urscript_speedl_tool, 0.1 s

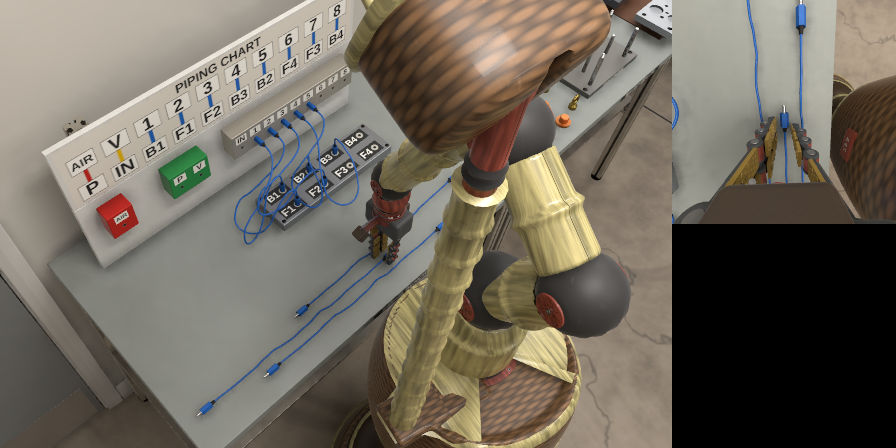R 141 1257 781, 3 100 3, 69 0 -72, 23. Base. Camera 1287, 2 83 56, 100 -2 0

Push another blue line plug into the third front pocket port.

speedl(in_tool([0.001, 0.002, 0.032, 0.00, 0.00, 0.00]), a=5)
rq_move(211)
set_base([0.000, 0.000, 0.00])
